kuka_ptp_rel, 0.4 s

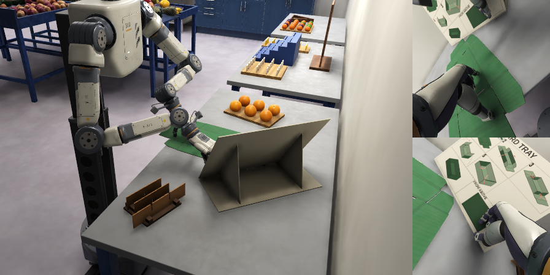R joints 2 21 -24 110 -18 -68 51, 520 -220 894, 23 -8 -97, 92 -30 24, 12, tips 15 28 125, 15 65 126, 7 43 75, -10 40 66, -21 39 60. L joints 39 23 -95 115 0 -88 75, 351 -6 862, 3 13 -99, -95 32 1, 73, tips 15 12 122, 15 -108 123, 6 -44 74, -10 -40 66, -22 -39 60. Torso joints 828. Base. Camera 700 -1262 1624, -17 85 -50, 97 22 4

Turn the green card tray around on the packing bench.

R: PTP_REL {A1 0.79, A2 0.16, A3 0.31, A4 -0.92, A5 0.76, A6 0.42, A7 -0.32}
R: GRIP(11.9)
L: PTP_REL {A1 0.01, A2 -0.03, A3 0.01, A4 -0.05, A5 0.03, A6 0.01, A7 -0.02}
L: GRIP(57.8)
